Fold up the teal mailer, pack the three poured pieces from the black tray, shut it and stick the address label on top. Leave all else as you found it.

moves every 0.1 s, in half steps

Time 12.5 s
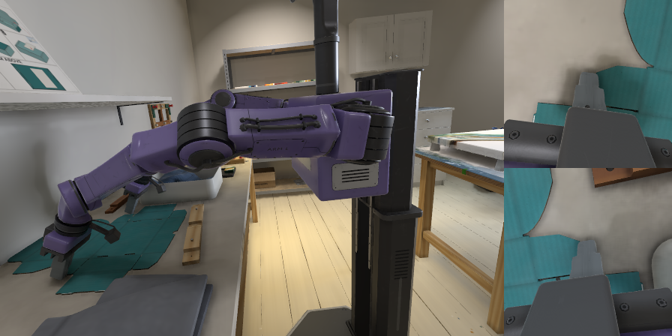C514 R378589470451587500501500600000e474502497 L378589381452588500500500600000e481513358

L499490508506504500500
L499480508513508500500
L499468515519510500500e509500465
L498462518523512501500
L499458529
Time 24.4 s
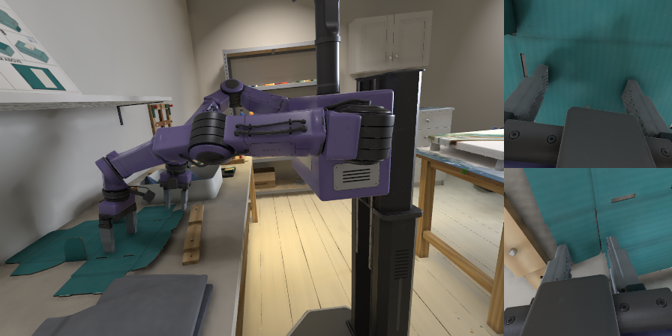C514 R425586460483599500401483501046e481492518 L398590417486599501513501599093e479518381

R447506474
R454504460
R467504447500500500504
R479504436e483518450
R490504434
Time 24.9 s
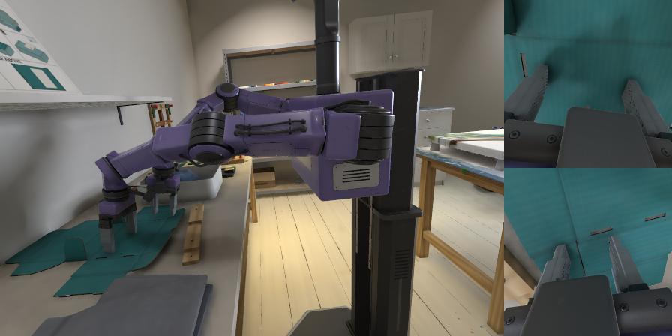C514 R418586452483599501401483501050e477496508 L398590417486599501513501599093e479518381

R500502435
R507500446498500499482
R511500459
R508500475500500500463
R504502487
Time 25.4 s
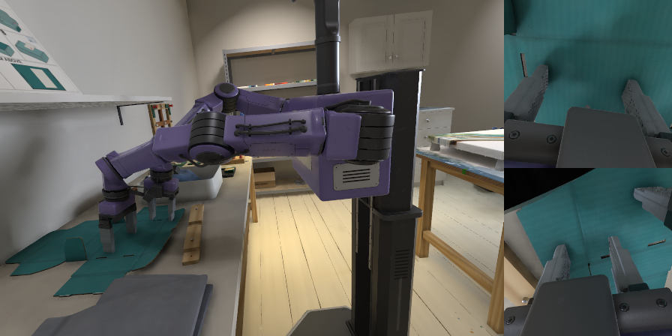C514 R420586441483598500402483501041e476496501 L398590417486599501513501599093e479518381

R497504495500500500486
R492506499
R485508499499500496536 L505514491493496502477e497492484
R479508499500500487500 L510480476497486503500e499458451
R476506496501500479526 L521446454498480506466
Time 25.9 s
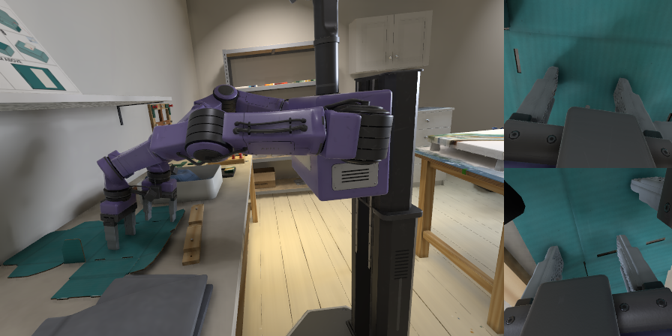C514 R419586441485599500401485501068e475498500 L399590417486599500511501599070e479516378

R475502492500500475500 L538416443502480507500
R485502489499500472500 L564406439503486505487
R492504493498500474500 L585418440
R495512496498500480500 L599442444500496500487e553412397
R496522499 L610470448e555430402
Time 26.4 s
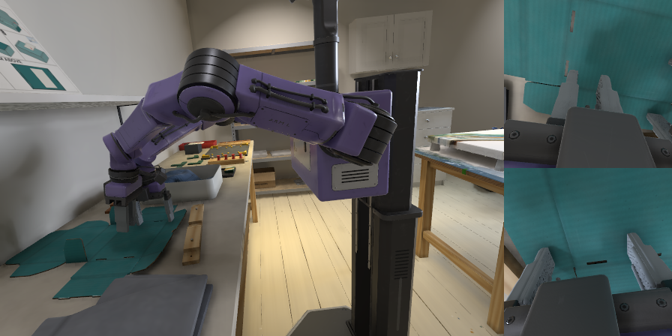C514 R415588439504600500400504501092e473507493 L413573403482598500501500600025e486494357

R498532499 L614498449501500498485
R500540500 L612520448
R502538501500500500500 L590546452501500498490
R502538501 L554572457
L521578469e497526478
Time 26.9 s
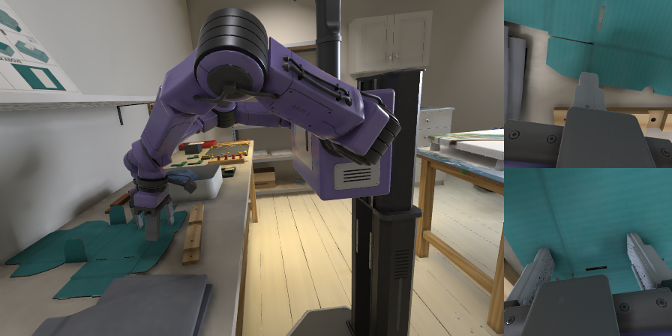C514 R415590439502600500400502501092e472509492 L433580394481598500501500600000e495487342

L502556482
hold
hold
hold
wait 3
L490506499
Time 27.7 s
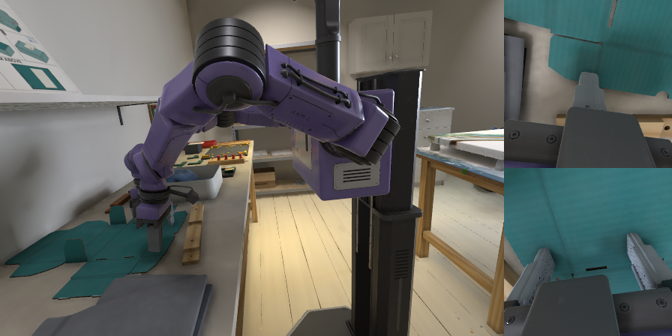C514 R415590439501600500400501501092e472509492 L433584392482598500501500600000e494489341

L485508499
L485510499
L487508500
hold
hold
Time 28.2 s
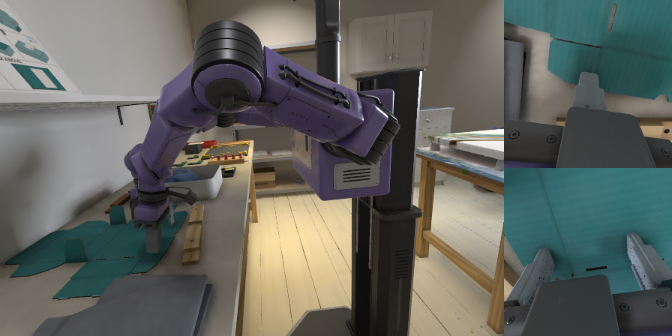C514 R415590439501600500400501501092e472509492 L432585392482598500501500600000e494490341

R502510501 L467490518499504497522
R504488499499500491475 L437476536497508497540
R528470492497500495500e503474522 L410470555497510495534
R553454486494500500462 L405474563497512497531
R579444478492500506500 L403482569497512497500
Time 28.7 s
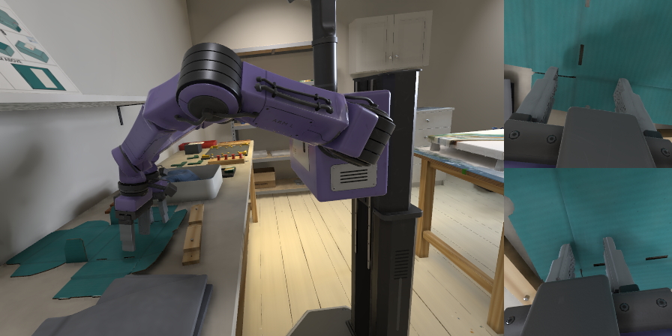C514 R420586438503600498400503501036e473505495 L418581400485599499507502600071e488493350

R591448473489502507472 L403494569496512499521e452568602
R593466468488502504500 L402508567496512499500
R589484466489500501491 L408520562498512499500
R571504471492500499500 L432536545
R553518480494500500500 L461548527
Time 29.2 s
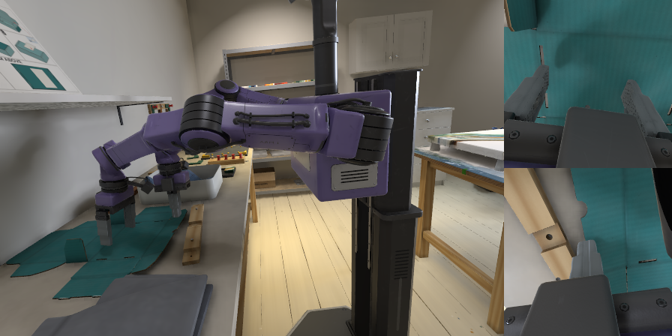C514 R436580432500600491400500501000e477493503 L401582412487599499514503599092e480509373

R529518489 L484552510499502502500
R515512494 L495548503
L498544499
L500540500
L500536500
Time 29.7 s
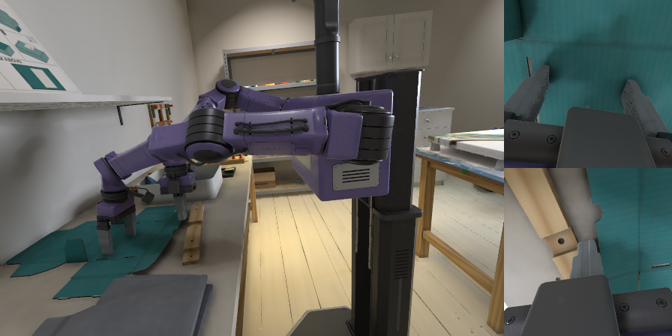C514 R441582431499599490400499501000e477493503 L399590414485599500515502599091e479516377

hold
L498534499494500498503
hold
L499534502
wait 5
R493504502
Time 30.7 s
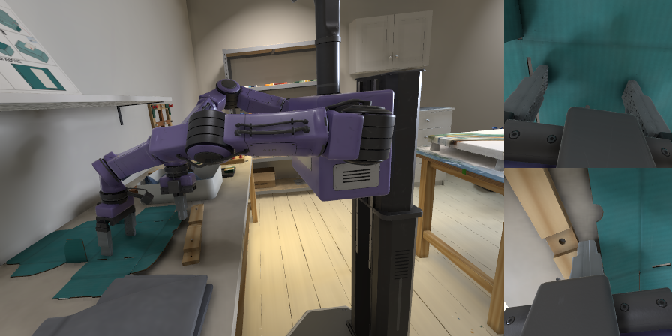C514 R441582430499599490400499501000e477493503 L399590413486599502515500599093e479517377

R491506501
hold
hold
hold
R495518496499500497500 L500534500
R496534494e489524494 L499534497
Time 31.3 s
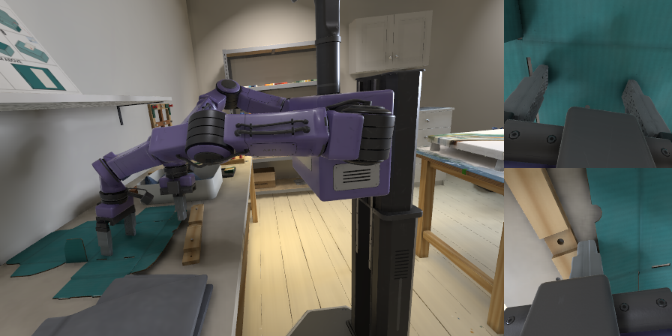C514 R440583430499599490400499501000e477494503 L399590413486599502515500599093e479517377

R494544494
R493544496
R486532498
R481522500
R479512501
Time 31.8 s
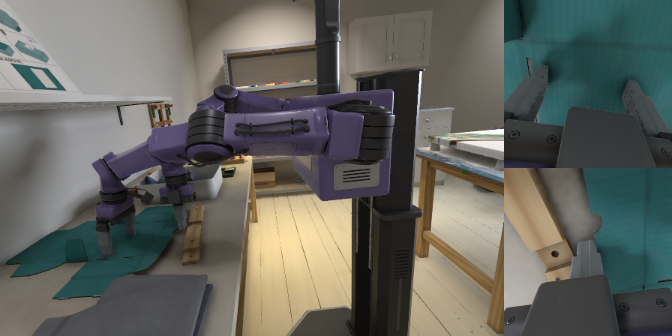C514 R440590430500599489400500501000e475498501 L399590413486599502515500599093e479516377

R479506501
R476496503
R474488502
R472480501497498501500
R468476502496500501500
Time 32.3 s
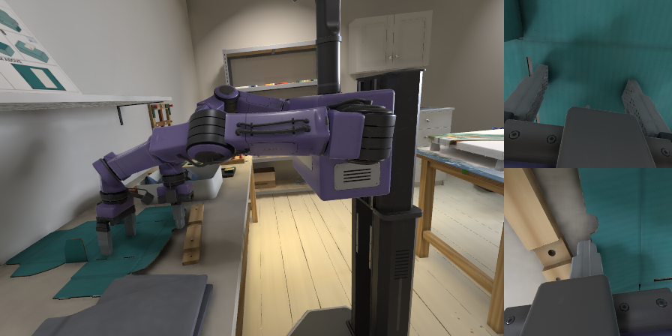C514 R438588430501599489400501501000e475498501 L399590413485599502515500599094e479517377

R464474501491500501500
R460474501489500501500
R455476502487500502500
R451480503484500503500
R446484503480500502500
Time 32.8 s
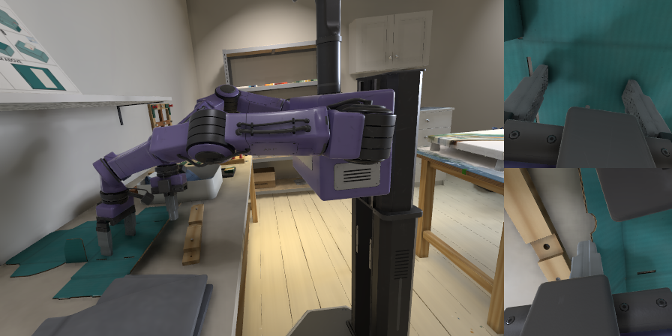C514 R433581430501598482400501501000e475498504 L399590413485599502514500599094e479516377

R444488505478500501500
R440496503478500501500
R437502505483500501500e493536515
R438510503489500501500
R440518503
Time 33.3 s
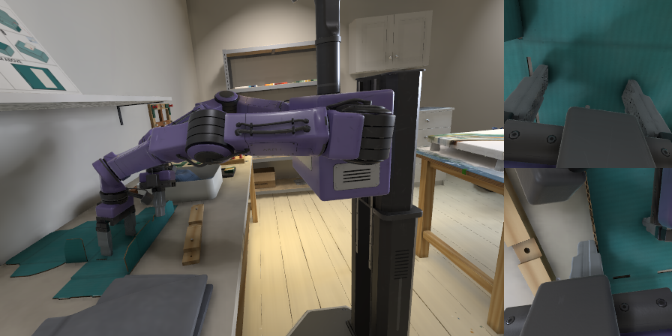C514 R424578430501595470400501501000e474504508 L399590413486599502514500599094e479516377

R442528502
R449534502
R459536503
R472528503
R497496508508500501500
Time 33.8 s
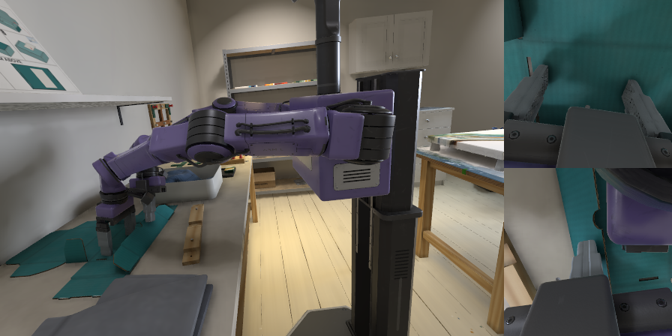C514 R416582430501595469400501501000e473509503 L399590413486599502514500599094e479517377

R521464520516500501500
R542448544524500504500e522426535
R556446567527502509510e532416555
R563464588529502514507e541416566
R561482602532502519505e548420566
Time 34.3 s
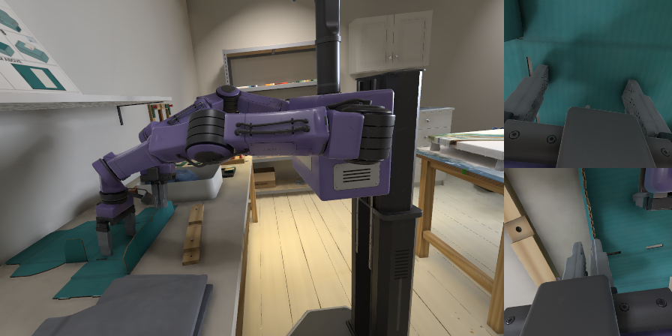C514 R423574437497598481400497501010e477496510 L399590413486599502514500599094e479516377

R550504603531502521500e546436559
R536516596527502520500
R518518567519502513500
R505512537
hold
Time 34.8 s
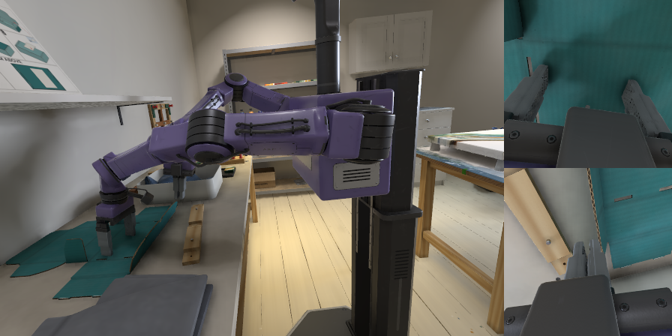C514 R432574456483599499401483501007e484487520 L399590413486599502514500599094e479516377

hold
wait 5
R494506498
hold
hold
hold
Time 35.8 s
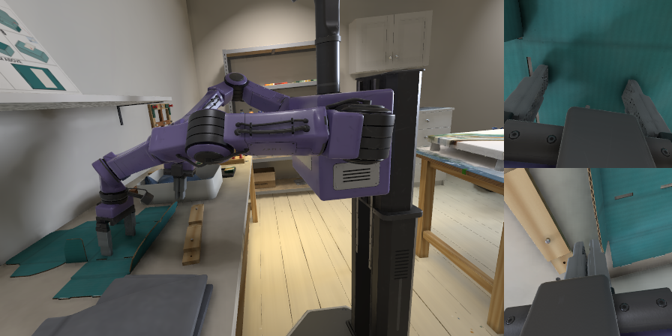C514 R433575456483599500401483501007e484487519 L399590413486599502514500599094e479516377

R498528506
R501550511
R496564511
R489562509
R480546504
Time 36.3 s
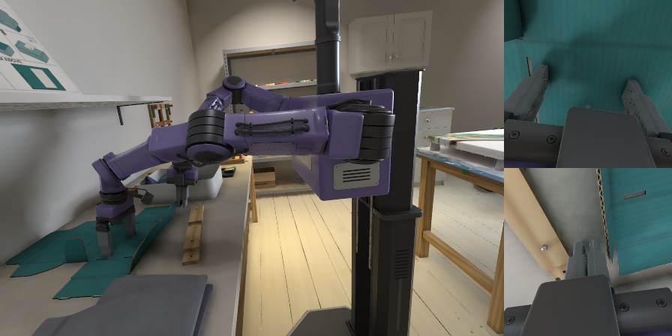C514 R433584458483599500401483501007e482489519 L399590413486599502514500599094e479516377

R472532503500500500525
R463518503e489524496
R456514505500500500528
R448516498
R441518487
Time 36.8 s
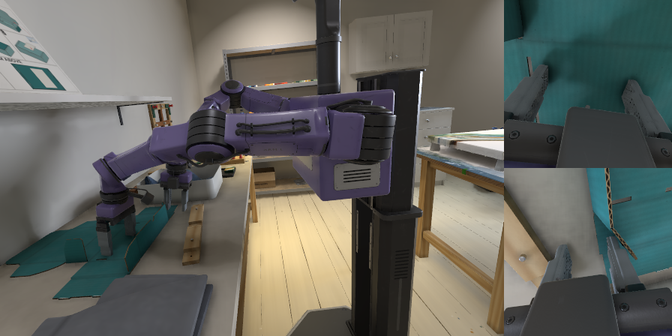C514 R426586458482598500402483501046e480494518 L399590413486599502514500599094e479517377

R447514470
R457506452501502498504
R469504435
R481504430
R495502433
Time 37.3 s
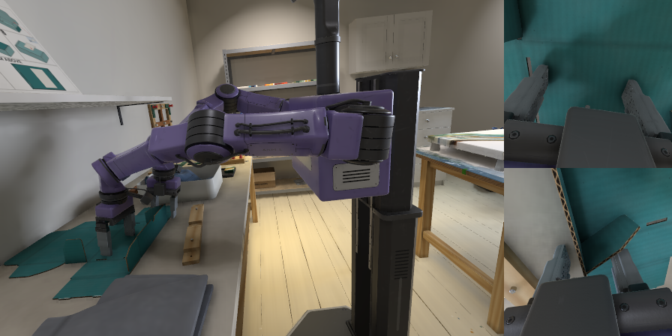C514 R419587448483599500401483502050e476497507 L398590413486599502514500599093e479516377

R503500440500500500482e492506460
R508500450
R509500465500500500480
R507502479
R502502488498500499522 L503530499
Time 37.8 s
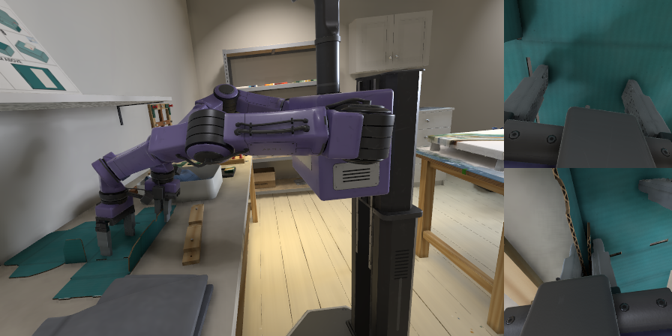C514 R422586439483599501402483502014e475498500 L398590413486599502514500599093e479516377

R496504494 L503518499
R491506495499500497540 L503498497494500500474
R483506501501500492532 L509472484495490503500e504462470
R480504498499500483536 L520444466498480506464e510432438
R478502495499500477500 L538420454504478508500e519406411
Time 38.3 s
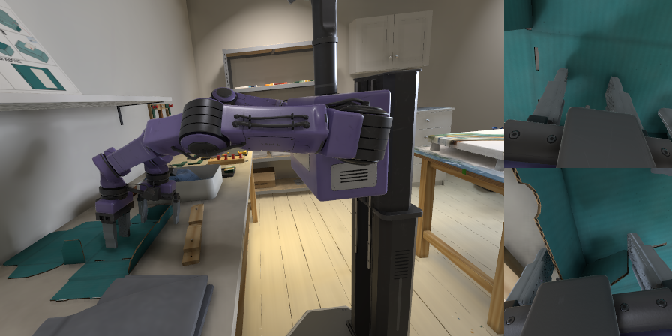C514 R419587438489599500401489502092e475500499 L400585410484599500507502600049e479511372

R482502492500498475500 L559416448504482506487e533398401
R487506496500498475500 L581428445
R491510495499500477500 L593444447500496500488
R497518497499500483500 L606468449
R499524497 L611490450501500498485e558444414
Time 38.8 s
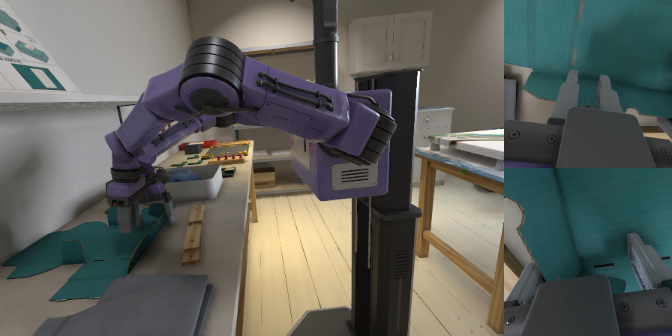C514 R417589437505600500400505501092e472508492 L417572400482598500502500600011e488491352

R501532498 L607518451e551466422
R500538500 L594542451501500498491e541488433
R500536500 L561568457e519510456
R500536500 L526582465e500526475
L503568478
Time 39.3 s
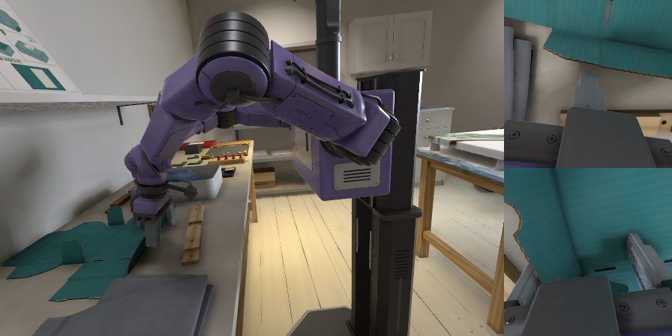C514 R417590437502600500400502501092e472510492 L433582391482598500502500600000e496488340

hold
R502532501499500489503
hold
hold
hold
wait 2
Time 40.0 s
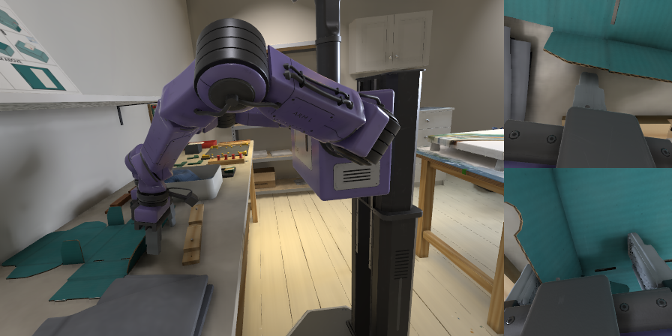C514 R417590437501600500400501501093e472510492 L433585390482598500502500600000e495490339

R489532501499500489479 L471506478
R481532500 L449506458501498498500
R483534501 L428506451
L421504464504500499500
L415506491511502499500e476544509
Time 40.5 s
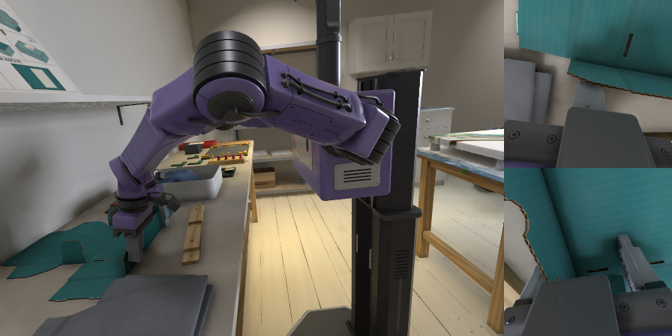C514 R415590437502600500400502502071e472511490 L423584383482598502501499600000e493494339

L410508517517504499500e472552516
L420506545526504498500e470554520
L436506565530506499500e474550521
L459504573532506500500
L481506572532506500500
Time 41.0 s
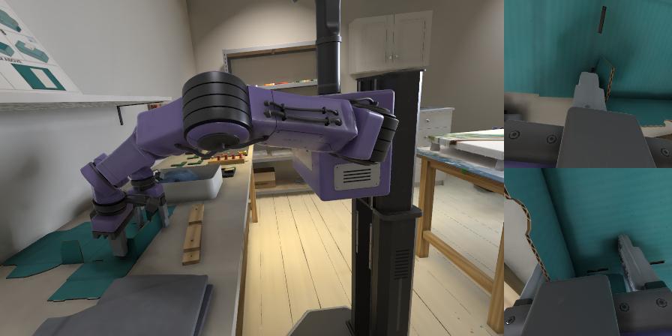C514 R414590437502600500400502502071e472512490 L411585393483596520505480598000e488504342

L500506565530504499500
L517506558526504498500
L523508545517502499500
L523508531
L515506518
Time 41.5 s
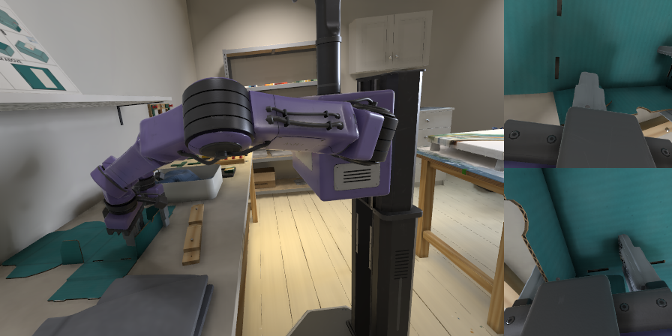C514 R414590437502600500400502502072e472512490 L414584403483593534507467594000e488506340

L511508512
L502506513494500492500
L490504518490500486500
L464502520484500486500
L440500516481498487510
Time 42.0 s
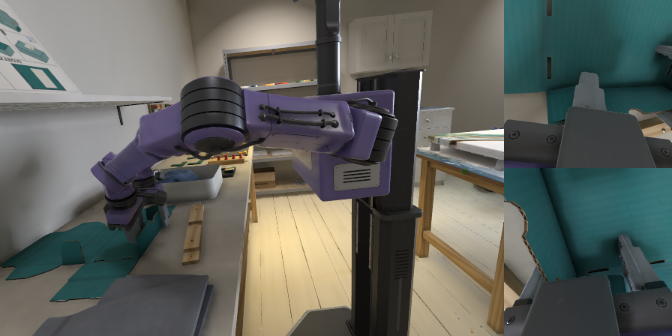C514 R414590437502600500400502501071e472511490 L413584406488595529505472596000e486505345

L419502509480498491500
L418508511477498492540
L436516515475498494540
L458522518472498495536
L477530520470498494500
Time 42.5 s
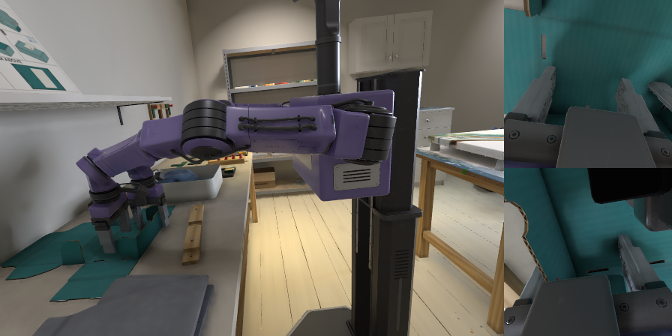C514 R414590437502600500400502501071e472512490 L402585409493599512502488599076e479512367

L487536519472498495500
L491542516480498498500
R499532502 L493542508488500498500
R508530503501504492500 L498532506494504500500
R519528506501510492500 L504520508498508499500
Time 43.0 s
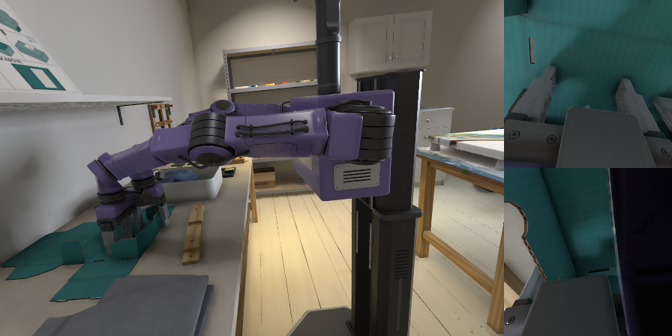C514 R414590437502600500400502502073e472512490 L401590411494600500502500600076e479518379

R531526508499514491500 L511520512500514500500e496492480
R542526512499518489500 L519520519501518498500
R548526514500518487500 L525520521501520498500
R546522513500518487500 L523520520499518497500
R534498513 L516520516
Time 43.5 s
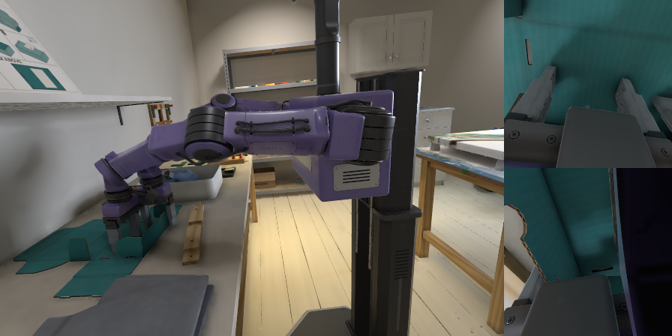C514 R421590438501600499401501512073e473506495 L405590414494600501512500599076e479515375

R522466511 L506520508496506499500
R513430517e510464527 L503526503
R502398526e515452532 L501530503
R475398538e514462528
R442414548500500500504e507480511
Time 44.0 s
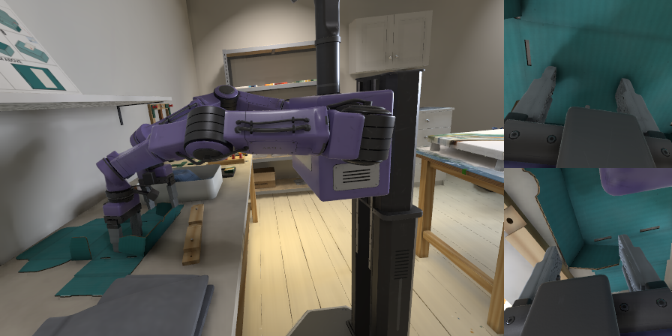C514 R422574443505600499401505514072e475498501 L405590414494600500513500599075e479515376

R403446546501500509500e496506486 L503532505496500499500
R377474540503500516504e490532465
R365496533505500523500
R362510530506498527500
R383530529504498527500
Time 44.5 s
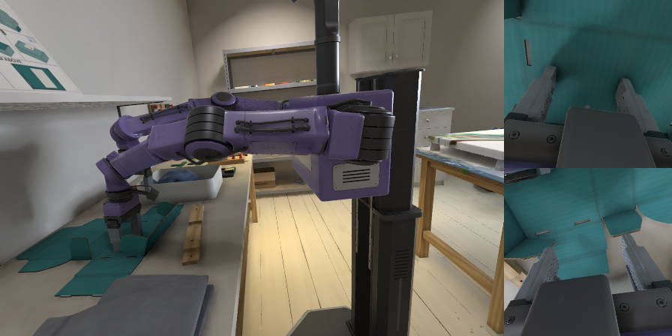C514 R397569451492600501401492514079e473504493 L405590414494600500513500599075e479515376

R411546527503498524500
R445542520503500516500
hold
R486512504
hold
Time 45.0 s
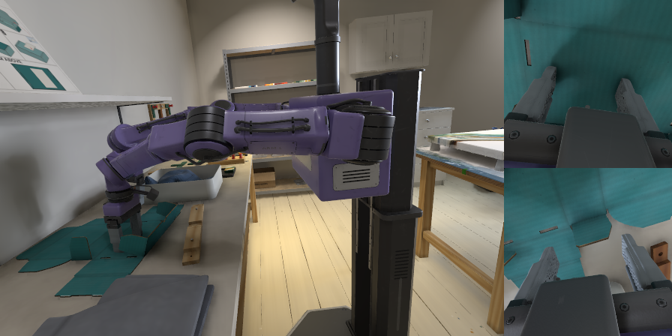C514 R389574453484599502402484513079e472511488 L405590414494600500513500599075e479515376

hold
hold
hold
R482516490500494506509 L500532500
R475528481501488511511 L499532497
R477548480502488513500
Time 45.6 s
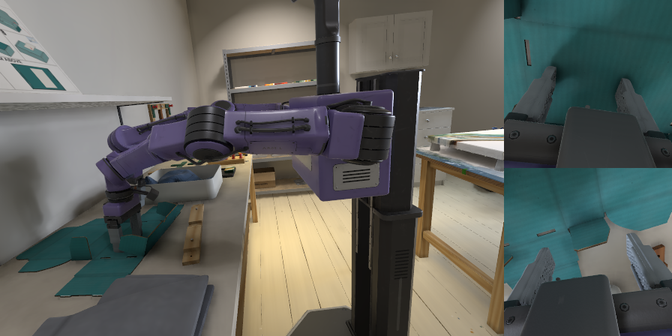C514 R388576452481598502402481511090e472512487 L405590414495600500513500599075e479515376

R487560487500492513500
R504562495500496506500 L499532497
R518550497500498500500
R528520499499500491500
R533488496499500485497
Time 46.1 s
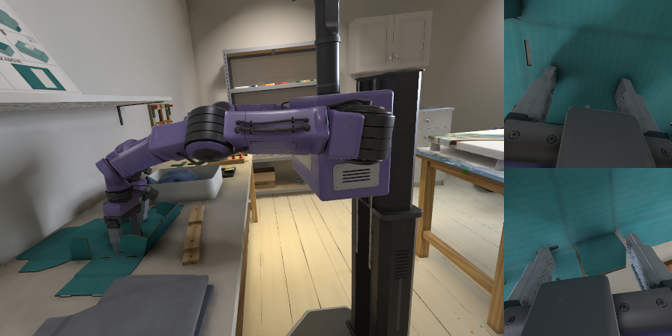C514 R389585451477597502403477507091e472513490 L405590414495600500513500599075e479515376

R535468497499500479500
R542464493499500472495
R544466494497500465500
R547472492497500459504
R551480492496498454500
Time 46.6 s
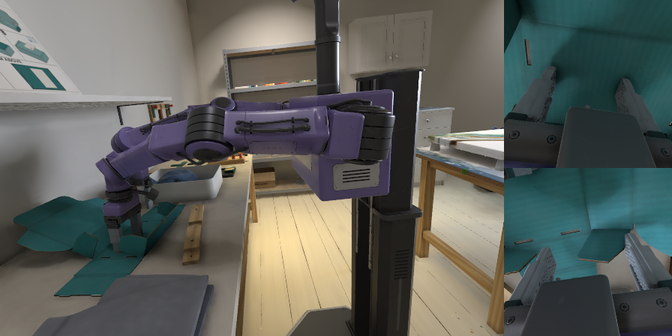C514 R397576450493600500401493508091e472509490 L405590414495600500514500599076e479515376

R556488491496498454503
R557496494496498461500
R554506495498498468500
R546518494500500481500e496498530
R537528495501500492500e499486546
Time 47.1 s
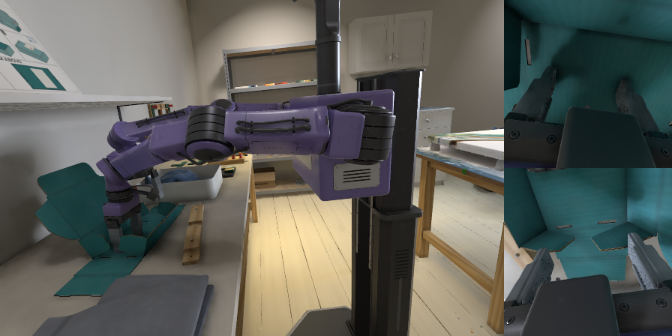C514 R408573449515599499401515507094e473510488 L405590414495600501514500599076e479515376

R524534497501500503500
R513538500501500509500
R502538501501498509500
R496538501499498508495
R489538503500498506500
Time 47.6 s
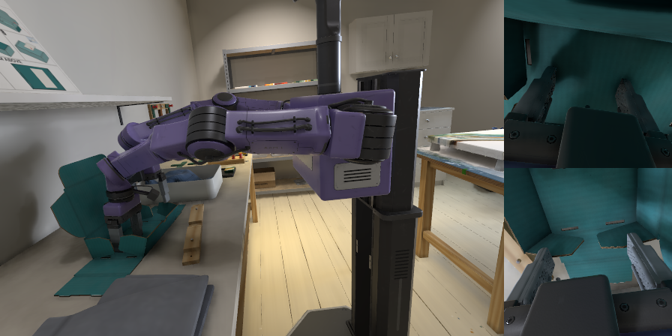C514 R411575449506600499400506507088e473505498 L405590414494600501514500599076e479515376

R485538501500500506488
R487540502501500504500
R489538501501500503500
hold
hold
